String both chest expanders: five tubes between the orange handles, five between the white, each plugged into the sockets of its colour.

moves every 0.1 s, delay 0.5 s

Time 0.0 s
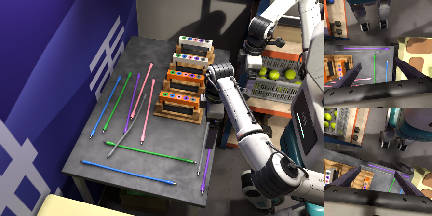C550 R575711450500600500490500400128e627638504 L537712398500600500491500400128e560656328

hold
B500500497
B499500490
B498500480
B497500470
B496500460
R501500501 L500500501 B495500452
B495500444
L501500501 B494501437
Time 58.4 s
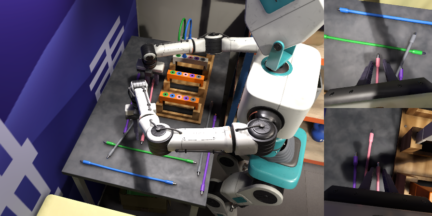C550 R486783526506597524597500476032e557716521 L475783438501597475400500494036e496704384

hold
hold
hold
hold
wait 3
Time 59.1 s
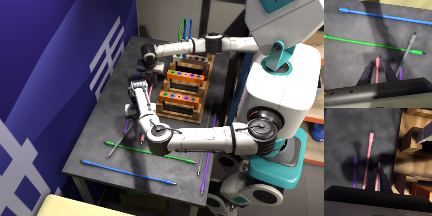C550 R486783526506597524597500476014e557716521 L475783438501597475400500494026e496704384

R500493498498503502500 L500493502503499501500
R499486496496507505500 L500485504506497502500
R496479495495510508500 L497478506508496503500
R492477495494512511500 L493476508510495505500
R486479494495512513500 L487476510512494506500e499488481
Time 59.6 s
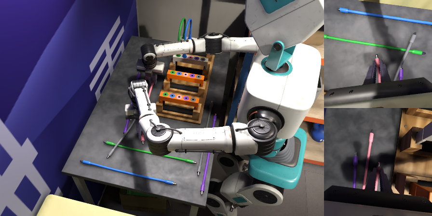C550 R486783526506597524597500476014e557716521 L475783438501597475400500494013e496704384

R483482493496512513500e506498510 L482479511513494507500e500489482
R482483493497513514500 L478481512513494508500
R482481493497513514500 L476481512512494508500
R482481493498513514500 L475481512512494509500
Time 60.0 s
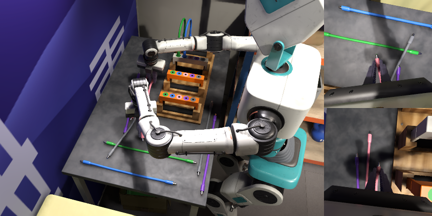C550 R485776524499598518593507465014e560715527 L475776440498599484401497489013e495701378

R482480492499513514500 L473482512513494509500
R483480492499513513500 L473482512513494509500
R484479492499513513500 L473482512513494509500
R484479492499513514500 L474482512513494510500
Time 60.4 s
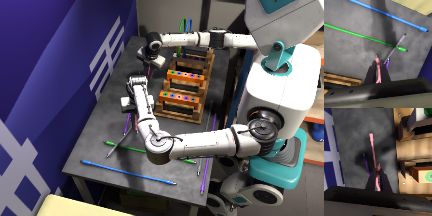C550 R478768522482597515582523447014e562715530 L466767445488599502403489478013e495698371

R485479492499513514500 L475482512512494509500
R485479492499514513500 L476482511512494508500
R485479493499514512500 L476482511512494508500e501498494
R485479492499514512500 L477483511512495508500
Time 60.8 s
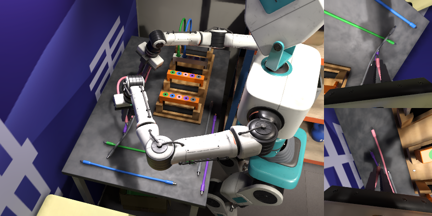C550 R469758518464591519561539430014e562716530 L453758451472594521408481465013e496697366

R486479492498514513500 L479482511512495508500
R487480492498514513500 L481483510511494507500
R488481493499513511500 L483484510510495506500
R490485494499510508500 L487487509508496505500
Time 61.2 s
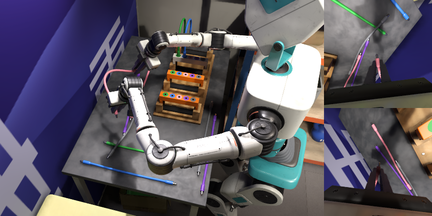C550 R463750515452584526539547421014e560716527 L444751456460586533414477455013e496698363

R493490495499507506500 L492491506506497503500
R497496498 L497496503
hold
R500500500500500501500
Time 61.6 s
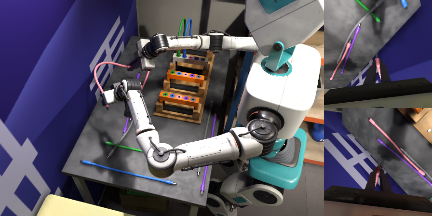C550 R457741512444575535512549414014e557715522 L435743460448574543421477444013e497699362

hold
L500500500
hold
hold
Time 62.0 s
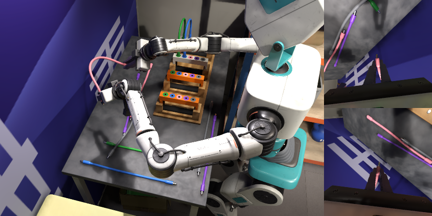C550 R455737510442571539501549413014e555714519 L432740463444569546423479440013e497699362

B496500496
B486500484
B472501469
R503498501 L502498501500500501500 B459502456
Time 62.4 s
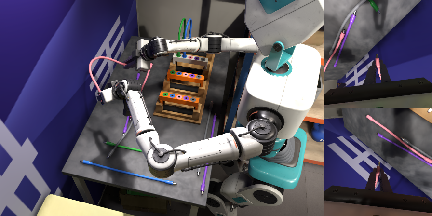C550 R455737510441571539501549413014e555715520 L432740463444569546423479440013e497699362

L502498501 B449502445
B443503437
R501499501 L501499501 B439504433
B439504433
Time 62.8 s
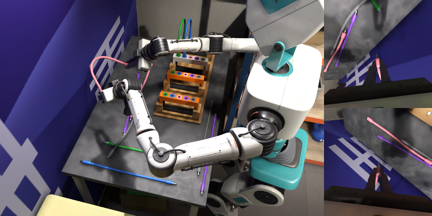C550 R461738513443571541498549413014e565714519 L436741467446570548421479442013e499699364

B442503436
B448503442
R499501500 B457502452
R498501499 L499501499 B469502465
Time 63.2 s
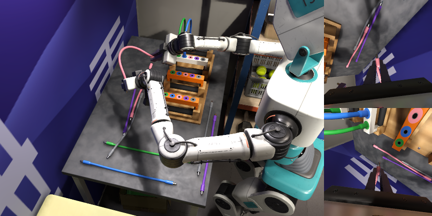C550 R498737527451571550483549415014e604715514 L466740485455569556413478457013e510699374

B483501480
R498501500 L498502499
R498501500500500499500 L497502499
hold
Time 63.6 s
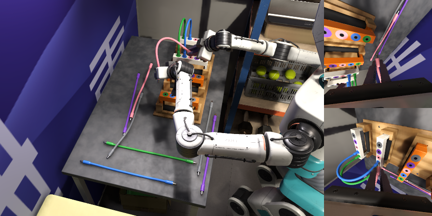C550 R540737533461571559467549419014e640715502 L500740498466569564406478474013e522699381

L500499500
hold
hold
hold
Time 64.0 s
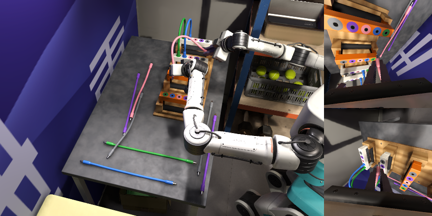C550 R551737533464571561463549421014e645715499 L510740500469569566405478478013e524699381

hold
hold
hold
hold
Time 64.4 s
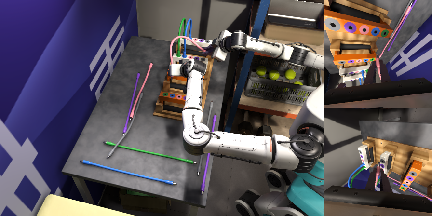C550 R550737533464571561464549421014e645714499 L509740500469569565405478478013e524699381

R500500504500502503500 L503499504502500500500
R499501509501504507500 L508498510504500500500
R499502514501506511500 L513497516507499500500
R499502518501507514500 L516496520509499501500
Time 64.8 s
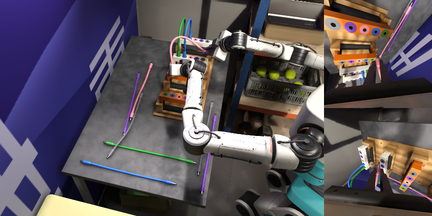C550 R550737533464571561464549421014e645714499 L509740500469569565405478478013e524699381

R499502520501508516500 L518495522510500501500
R498502520502508516500 L518496522511500500500
R498504522502508516500 L518497523511499500500
R497506524501508516500 L518498524511499500500
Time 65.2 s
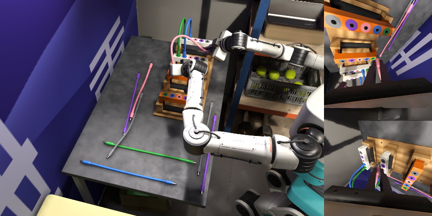C550 R550738536462568563457547423014e647717499 L511739503469566568405479477013e525701383

R496506528501507516500 L518500527511499500500e509515517
R494504532502506516500 L516502529511498499500
R492503537502504517500 L515503532512498499500
R490501541502502518500 L514504535513497498500
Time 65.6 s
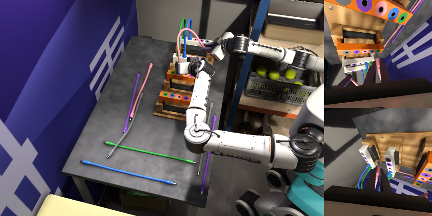C550 R549739546455555570436535431014e652723500 L520738514468554578405483473013e527707388

R491498542502500517500 L514504535513497498500
R492496540502498515500e501495503 L513503533511497498500
R495495531502498512500 L511502526509498498500
R498496520501498508500 L508501517506498498500
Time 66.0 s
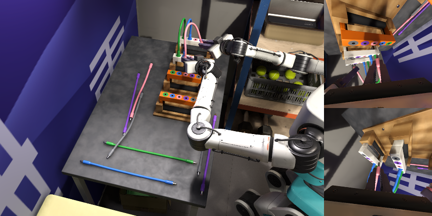C550 R547741558450544575424521438014e654728499 L527738525467542584406488469013e532714396

R499498508 L504501508
R500498503
R500499500501500500500
hold
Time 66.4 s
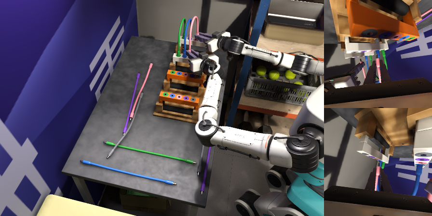C550 R544740576441529576422504438014e654727500 L533739540464528589407498464013e543724407

hold
hold
hold
hold
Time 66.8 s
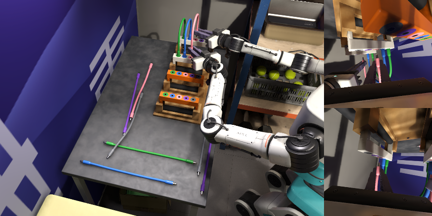C550 R544740579439526575422500437014e654727500 L534740543463525590407500462013e545725409

L499499500
hold
hold
hold
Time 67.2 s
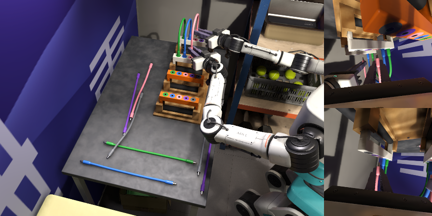C550 R543739579439525575423500437014e654727500 L534740543464526590407500462013e545725409

R500502500 L500502500
R500505500 L500505500
R499508500 L500508500
R499509500 L500509500
R500509500 L501509500
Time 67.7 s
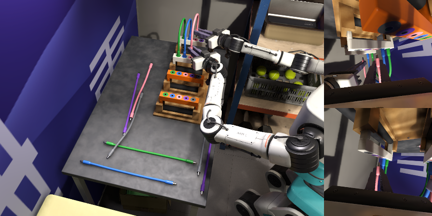C550 R544740579439525575423501437014e654727500 L534739543463526590407500462013e545725409

R501509500 L501508500e501502500
R500508500 L500508500e501501500
R500508500 L499508500e501502500
R501513501498501499500 L498512500499500500500
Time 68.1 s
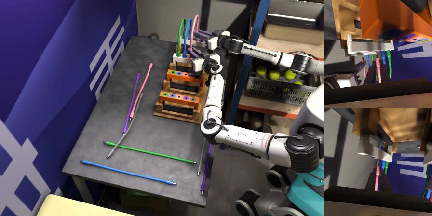C550 R543742579439525575423501437014e654728499 L534742543463526589407500462013e545726408

R503519503 L496518500498499499500
R504525505497501497500 L495524500496499498500
R505530506496502496500 L494526500496499498500
R506535507495503495500 L492532499495498498500
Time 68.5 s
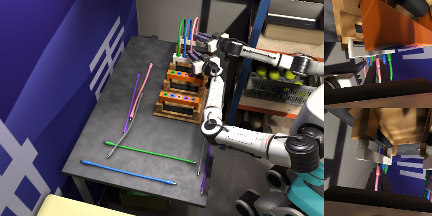C550 R543745579438524575423500437014e653729498 L534745543464525590407500462013e546727408

R507540509494503494500 L491537499493498497500
R507540509 L491534500
hold
R506531507495503495500 L492530499494498498500
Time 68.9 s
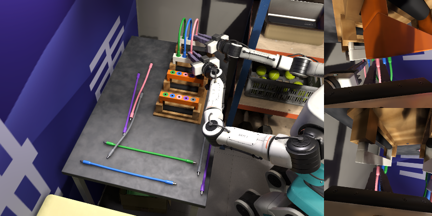C550 R543747579438524575423500437014e652729497 L534747543464525590407501463013e547729408

R505526506495502495500 L493526499
L493525500494498498500
R505525506496502496500
hold
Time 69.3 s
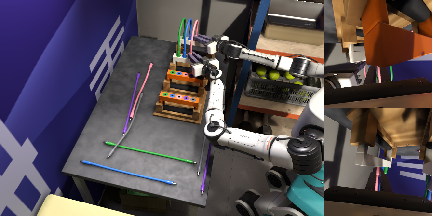C550 R543748579439524575422500437014e651729496 L534748543464524590407501463013e548730409

hold
R504519505497501497500 L494519500495499498500
R503512503 L496512500497499499500
R502506501498501498500 L497506500498499500500
R501500500499500499515 L499500501499500500510e497494501
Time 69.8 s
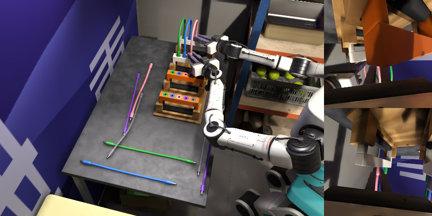C550 R543748579439524575422500437014e651729496 L534748543464524590407501463013e548730408

R501499500 L499499501
hold
R499498499500500500500
R500499499 L501500499
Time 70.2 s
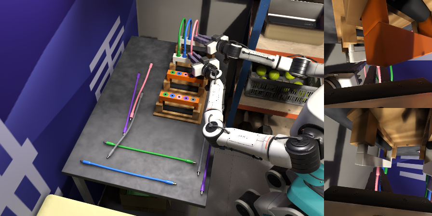C550 R543748579439525575422500437014e652730497 L534748543464525590407500463013e547730408

R506499495e510503504 L504499493
R512497490e518508506 L507497485
R515495481e523513506 L509495477499501500500
R515494472501500498500e524514504 L509493470498502500500
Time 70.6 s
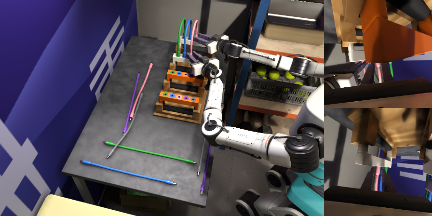C550 R543748579439525575422500437029e653730497 L534748543464525590407500463023e546728408

R509493461502498494500 L504494463495503500500
R500492453502496491508 L498495459493504500513
R493493448503494489500 L495495456490506501500
R490494448504492487500 L495496455488507501500
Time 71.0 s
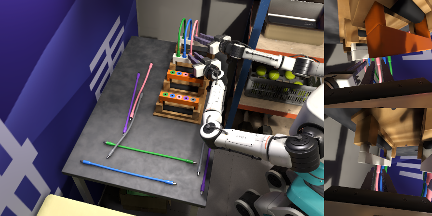C550 R549746573439525575422500437029e660733499 L537746535465526590407500463023e543729403

R487495452504490486500 L496498457487506501500
R485497458504489485500e488487503 L498500460487506501500e484471471
R484499464503488485500 L500501463487505501500e487472475
R484500468503487486500 L501501465487505501500
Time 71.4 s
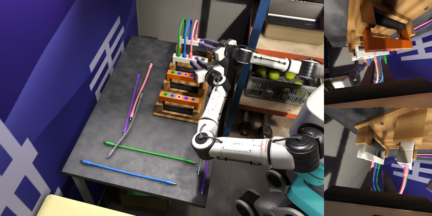C550 R549743555438530573427511433029e664736499 L537744519469535589405496469023e533724388

R486500471503487487500 L503502467487505500500
R488500474504487487500 L503501468488504500500
R490499477504487486500 L503502469488504501500
R492500478503487486500 L503502469487504501500
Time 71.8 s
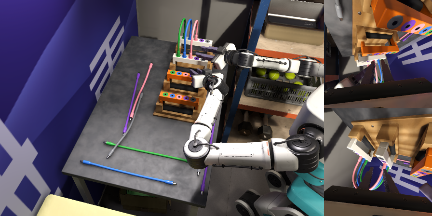C550 R543742536435540564443530423037e660732500 L535743502476550583403489478023e525712375

R494500480503487487500 L504502469487504500500
R497500481503486487500 L504502469488504500500
R499500482503486487500 L503503470488504500500
R501500483503487487500 L502504470487504500500
